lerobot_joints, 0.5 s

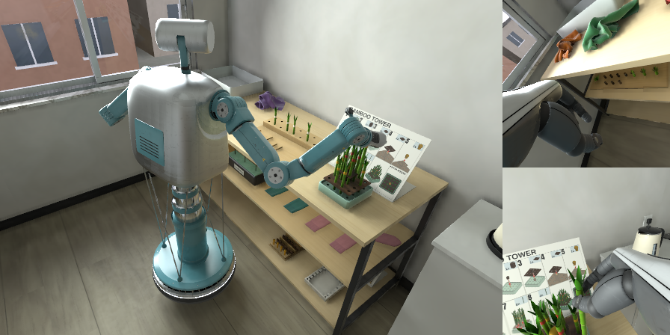R joints -9 54 77 93 70 -86 34, 332 -681 300, 60 38 -70, 55 -84 1, 0, tips 16 36 124, 17 57 125, 6 45 62. L joints -29 39 36 129 29 -75 38, 325 500 58, 0 0 -100, -82 -57 0, 12, tips 15 -27 124, 15 -67 125, 6 -43 74. Torso joints 296. Base. Camera -726 -954 879, 65 50 -57, 62 -78 2
{"right_j1.pos": -9.4, "right_j2.pos": 53.6, "right_j3.pos": 77.1, "right_j4.pos": 92.6, "right_j5.pos": 70.2, "right_j6.pos": -85.6, "right_j7.pos": 34.1, "right_grip.pos": 0, "right_thumb_x.pos": 16.4, "right_thumb_y.pos": 35.7, "right_thumb_z.pos": 124.1, "right_index_x.pos": 16.8, "right_index_y.pos": 57.2, "right_index_z.pos": 125.3, "right_middle_x.pos": 6.4, "right_middle_y.pos": 45.2, "right_middle_z.pos": 62.2, "left_j1.pos": -28.7, "left_j2.pos": 39.4, "left_j3.pos": 35.5, "left_j4.pos": 129.0, "left_j5.pos": 29.2, "left_j6.pos": -74.5, "left_j7.pos": 38.2, "left_grip.pos": 13, "left_thumb_x.pos": 15.4, "left_thumb_y.pos": -27.5, "left_thumb_z.pos": 124.1, "left_index_x.pos": 15.2, "left_index_y.pos": -66.8, "left_index_z.pos": 125.5, "left_middle_x.pos": 6.2, "left_middle_y.pos": -43.1, "left_middle_z.pos": 73.6, "t1.pos": 296.2, "forward.pos": 0.0, "left.pos": 0.0, "turn_left.pos": 0.0}

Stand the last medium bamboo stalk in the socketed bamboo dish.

{"right_j1.pos": -10.0, "right_j2.pos": 46.3, "right_j3.pos": 69.6, "right_j4.pos": 95.3, "right_j5.pos": 66.0, "right_j6.pos": -76.4, "right_j7.pos": 34.1, "right_grip.pos": 0, "right_thumb_x.pos": 18.2, "right_thumb_y.pos": 46.7, "right_thumb_z.pos": 121.2, "right_index_x.pos": 17.9, "right_index_y.pos": 47.1, "right_index_z.pos": 121.6, "right_middle_x.pos": 6.4, "right_middle_y.pos": 45.2, "right_middle_z.pos": 62.1, "left_j1.pos": -28.8, "left_j2.pos": 39.4, "left_j3.pos": 35.7, "left_j4.pos": 129.2, "left_j5.pos": 29.4, "left_j6.pos": -74.7, "left_j7.pos": 38.2, "left_grip.pos": 13, "left_thumb_x.pos": 15.5, "left_thumb_y.pos": -27.7, "left_thumb_z.pos": 124.1, "left_index_x.pos": 15.1, "left_index_y.pos": -65.6, "left_index_z.pos": 125.5, "left_middle_x.pos": 6.1, "left_middle_y.pos": -43.3, "left_middle_z.pos": 73.9, "t1.pos": 295.0, "forward.pos": 0.0, "left.pos": -0.1, "turn_left.pos": 0.0}
